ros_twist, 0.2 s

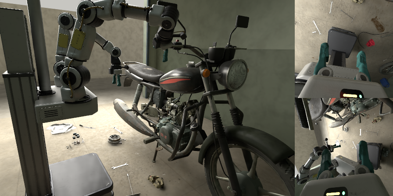R 417 -326 1002, 33 69 -64, 13 -71 -70, 72. L 339 34 801, 0 0 -100, 0 -100 0, 72. Camera -72 -1007 1013, 51 82 -27, 85 -52 2

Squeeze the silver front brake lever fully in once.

finished: true
